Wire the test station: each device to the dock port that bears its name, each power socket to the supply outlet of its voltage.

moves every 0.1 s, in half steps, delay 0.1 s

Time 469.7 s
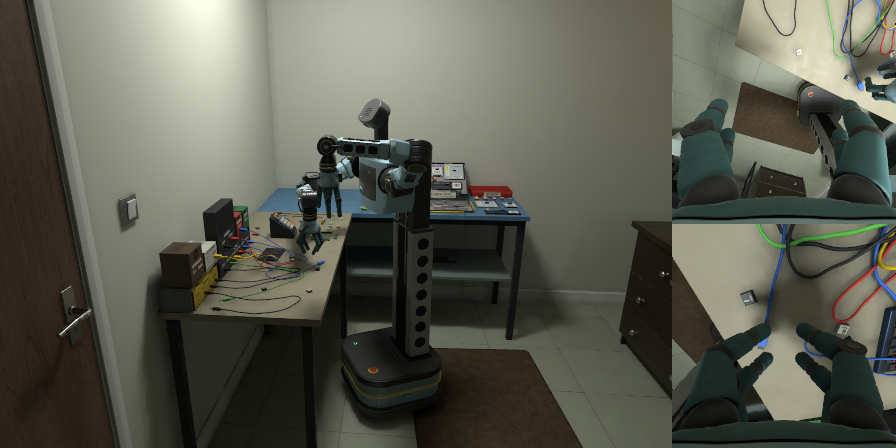C519 R474688714499600501408499538025t519479631i519521631m481521631r481479632e472641788 L495623643500600500471500596112t519566631i519434631m481434631r481566631e574579641

R538516489498528501500
hold
hold
R503502498
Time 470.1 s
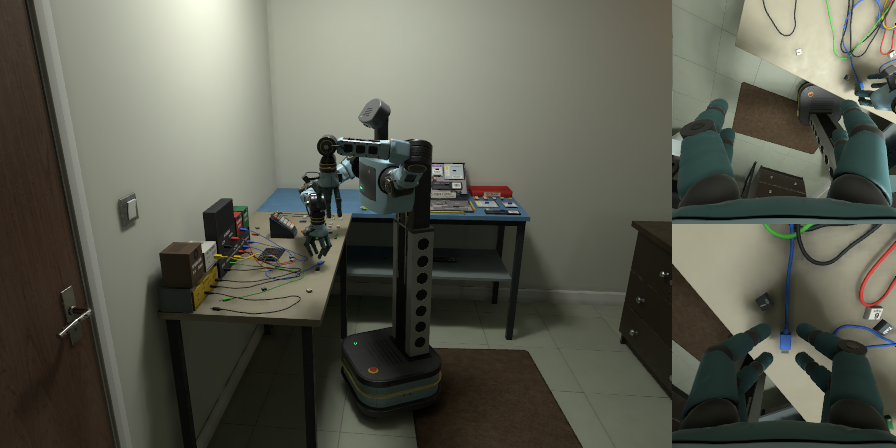C519 R482691711499600499418499558025t519479631i519521631m481521631r481479632e475645786 L495623643500600500471500596112t519566631i519434631m481434631r481566631e574579641

hold
hold
R499516498501504497500
R496532498501506497500
R496548498502508496500
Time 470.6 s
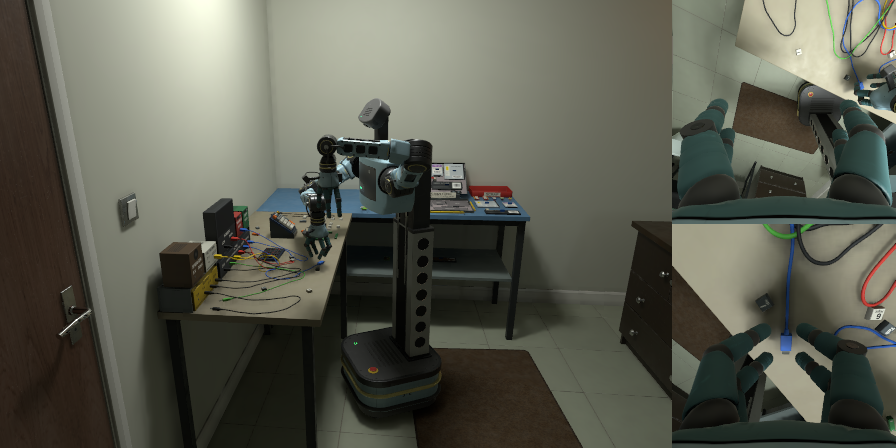C519 R482693711500600499419500559025t519479631i519521631m481521631r481479632e475645786 L495623643500600500471500596112t519566631i519434631m481434631r481566631e574579641

R496550498
R499544498502504499500
R502532499
R502520499
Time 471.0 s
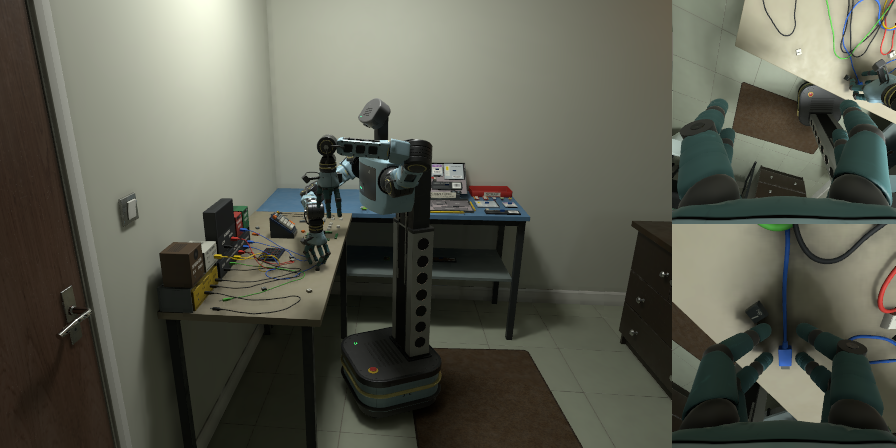C519 R481701711501600501421501561025t519479631i519521631m481521631r481479631e477648786 L495623643500600500471500596112t519566631i519434631m481434631r481566631e574579641

hold
hold
Rt500505500i500494500m500494500r500506500
Ri500490500m500490500
